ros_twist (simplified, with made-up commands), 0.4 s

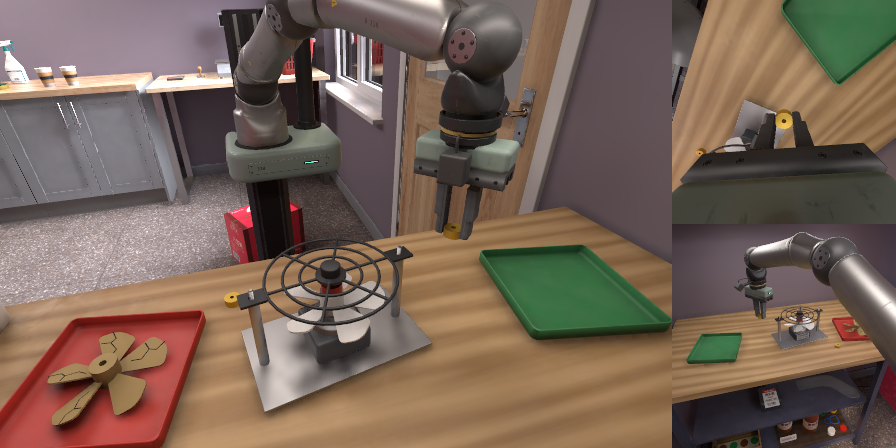R 714 198 1004, 0 0 -100, 78 63 0, 23. Base. Camera 1082 -63 1258, -84 22 -50, 27 96 -3

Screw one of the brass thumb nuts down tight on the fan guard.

twist: {linear: {x: -0.007, y: -0.148, z: 0.059}, angular: {x: 0.00, y: 0.02, z: 1.34}}
gripper: {position: 0.000}
cmd_vel: {linear: {x: 0.000, y: 0.000}, angular: {z: 0.000}}
